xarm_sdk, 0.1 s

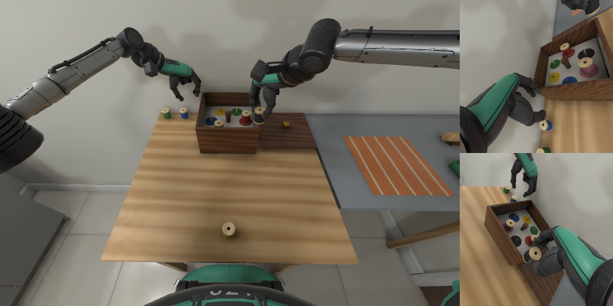R 529 -90 189, -1 0 -100, 90 44 -1, 24, tips 15 28 123, 24 68 125, 6 67 125, -10 42 56, -22 42 51. L 675 146 147, 10 -6 -99, -49 86 -10, 39, tips 15 -20 124, 24 -74 126, 6 -74 126, -10 -40 66, -22 -39 60. Base. Head 0 45. Camera 130 0 500, 62 0 -78, 0 -100 0
right.set_servo_cartesian([529.2, -89.7, 188.5, -179.4, 0.0, 116.2])
right.set_gripper_position(214)
right.move_thumb(15.2, 28.5, 123.4)
right.move_index(24.0, 67.9, 125.0)
right.move_middle(6.4, 67.3, 124.8)
right.move_ring(-10.0, 42.2, 56.0)
right.move_little(-22.0, 42.2, 51.0)
left.set_servo_cartesian([674.9, 146.1, 146.6, -174.2, 3.4, -150.0])
left.set_gripper_position(348)
left.move_thumb(14.7, -19.7, 124.5)
left.move_index(23.9, -74.2, 125.6)
left.move_middle(5.8, -73.8, 125.5)
left.move_ring(-9.5, -40.3, 65.9)
left.move_little(-21.6, -39.1, 59.9)
base.move(0.0, 0.0, 0.0)
head.move(-0.1, 45.0)

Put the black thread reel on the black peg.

right.set_servo_cartesian([542.5, -68.5, 189.1, -179.6, -0.5, 125.7])
right.set_gripper_position(86)
right.move_thumb(16.0, 41.9, 119.4)
right.move_index(22.7, 60.9, 123.7)
right.move_middle(6.3, 60.1, 122.6)
right.move_ring(-10.5, 41.6, 56.7)
right.move_little(-21.3, 41.3, 51.5)
left.set_servo_cartesian([690.1, 162.7, 131.5, -176.3, 12.0, -152.3])
left.move_thumb(14.8, -19.5, 124.5)
left.move_index(23.8, -74.0, 125.5)
left.move_ring(-9.5, -40.3, 66.0)
left.move_little(-21.5, -39.1, 60.0)
base.move(0.2, 0.0, 0.0)
